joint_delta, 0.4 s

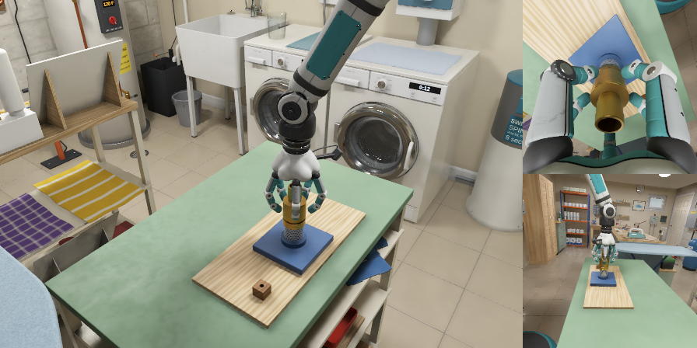R joints -5 49 103 0 28 -75, 578 47 145, 0 0 -100, 18 98 0, 63, tips 0 -39 147, 38 -12 147, 23 32 147, -23 32 147, -38 -12 147. Torso joints 862. Base. Camera 267 775 730, 40 -74 -54, -88 -47 -2

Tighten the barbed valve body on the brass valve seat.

R500501497500503183501t500499500i501500500m500501500r500500500l500500500
